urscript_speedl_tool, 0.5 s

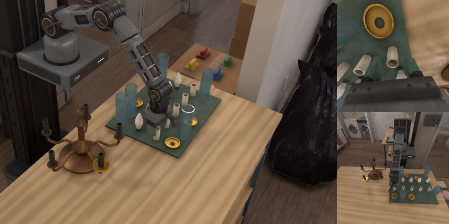R 59 1193 1313, 0 100 0, -60 0 -80, 54. Base. Camera 1259, 6 64 76, 100 -9 0

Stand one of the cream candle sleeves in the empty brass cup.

speedl(in_tool([-0.001, -0.001, 0.021, 0.00, 0.00, 0.00]), a=5)
rq_move(198)
set_base([0.000, 0.000, 0.000])
